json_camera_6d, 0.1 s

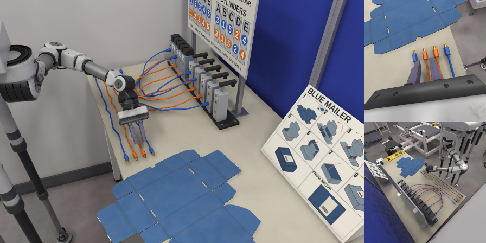R -162 70 1186, 27 96 -5, -92 24 -31, 22. Base. Camera 847, 0 -78 -63
{"arm": {"position": [-0.162, 0.070, 1.186], "rotation": [0.284, -0.132, -0.950, -0.919, 0.244, -0.309], "gripper": 0.022}, "base": [0.000, 0.000, 0.000]}

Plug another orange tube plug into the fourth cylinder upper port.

{"arm": {"position": [-0.162, 0.072, 1.187], "rotation": [0.277, -0.129, -0.952, -0.924, 0.236, -0.300], "gripper": 0.022}, "base": [0.000, 0.000, 0.000]}
